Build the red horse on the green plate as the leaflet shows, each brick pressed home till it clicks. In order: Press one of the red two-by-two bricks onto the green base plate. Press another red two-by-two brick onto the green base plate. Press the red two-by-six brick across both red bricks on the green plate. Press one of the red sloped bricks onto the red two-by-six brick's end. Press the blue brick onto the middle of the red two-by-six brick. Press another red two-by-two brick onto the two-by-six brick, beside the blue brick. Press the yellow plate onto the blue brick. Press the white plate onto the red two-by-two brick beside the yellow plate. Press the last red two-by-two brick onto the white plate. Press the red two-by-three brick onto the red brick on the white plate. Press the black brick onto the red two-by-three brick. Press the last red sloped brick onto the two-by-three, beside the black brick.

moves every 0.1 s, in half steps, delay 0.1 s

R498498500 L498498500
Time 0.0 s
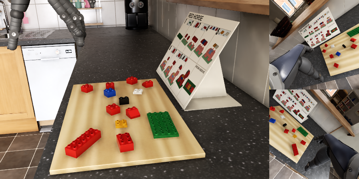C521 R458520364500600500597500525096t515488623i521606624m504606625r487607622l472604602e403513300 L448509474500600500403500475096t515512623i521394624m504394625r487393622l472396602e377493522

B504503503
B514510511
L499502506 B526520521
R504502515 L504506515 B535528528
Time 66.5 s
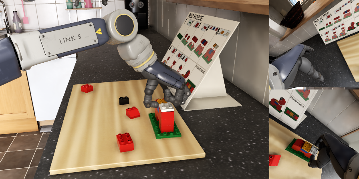C521 R516568390498600504599501511022t516521607i517572608m506544570r490541561l478539555e428528339 L455509516500600500408500461096t515512623i521394624m504394625r487393622l472396602e379493554

R464488497492502498500m500500504l501499503
R468502496492502498500
R480512497r500500502
R492516500l500500501
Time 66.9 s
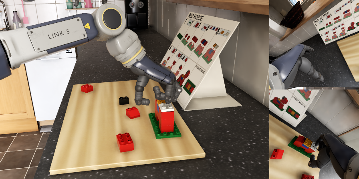C521 R510568389500600500600500509023t516521607i517573608m506544574r490540565l479538558e424528337 L455509516500600500408500461096t515512623i521394624m504394625r487393622l472396602e379493554

R498516501r500501501
R498518501500500500500r500501501l500501501
R496522501
R496526501
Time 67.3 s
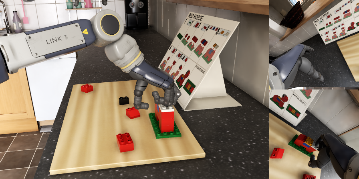C521 R511570389501600500600499509022t516521607i517572606m506544574r490540566l479539559e423530337 L455509516500600500408500461096t515512623i521394624m504394625r487393622l472396602e379493554

R496530501i499501503
R496530501
Ri499502505
hold
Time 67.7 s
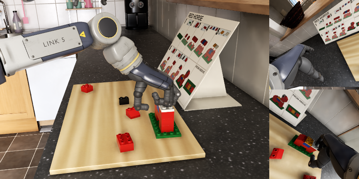C521 R511570389504600500600496509022t516521607i517572605m506544574r490540566l479539559e423531337 L454509516500600500408500461096t515512623i521394624m504394625r487393622l472396602e379493554

Ri499503506
hold
R494522500i499504506
R494516500
R494510500i499504506
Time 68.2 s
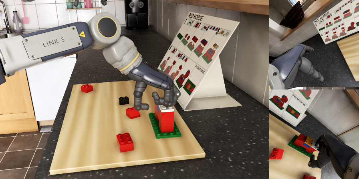C521 R511570389503600500600497509022t516521607i517572607m506544574r490540566l479539559e423531337 L455509516500600500408500461096t515512623i521394624m504394625r487393622l472396602e379493554

R494504500
R492502500i499505505
R494500499i499505503e505490497
R494498499
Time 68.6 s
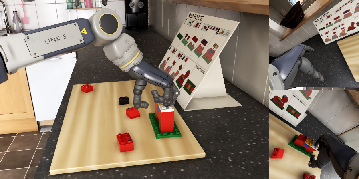C521 R510569389501600500600499509023t516521607i516573610m506544574r490540566l479539559e423530336 L455509516500600500408500461096t515512623i521394624m504394625r487393622l472396602e379493554

R496494499t500498500i499506501
R498484500t500496500i499507500
R498472500i500503498
R496454501i501498497
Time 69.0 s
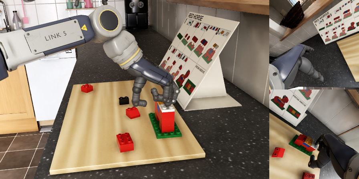C521 R510566389500600500600500509029t516518607i515580611m506544574r490540566l479539559e424528336 L455509516500600500408500461096t515512623i521394624m504394625r487393622l472396602e379493554

R496442501i501497497
R498452501e516472496
R498472500i500499499
R498488500
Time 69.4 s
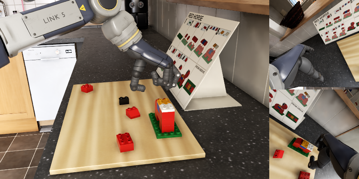C521 R510556389500600500600500509029t516517607i516577608m506544574r490540566l479539559e426523335 L455509516500600500408500461096t515512623i521394624m504394625r487393622l472396602e379493554

hold
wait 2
Rt500500501i500501502m500500501
Rt501496508i500507510m499501512
Rt502487515i502518516m499514535
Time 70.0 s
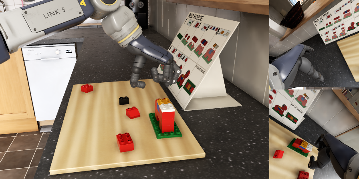C521 R510556389500600500600500509029t516517608i516578609m506544575r490540566l479539559e427523335 L455509516500600500408500461096t515512623i521394624m504394625r487393622l472396602e379493554

Rt498477515i505524513m499537546
Rt499477508m501557535
Rt499486501i503509500m501542514
Rt499494499i504503500m501526502
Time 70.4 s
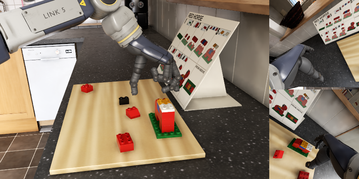C521 R510556389500600500600500509090t516491624i521604624m505590626r490540566l479539559e427523335 L455509516500600500408500461096t515512623i521394624m504394625r487393622l472396602e379493554

Rm501511500
Ri502500500
R495498503t500504501i500492501m500495500
R488502514500496500500t500512501i500485501m500489500
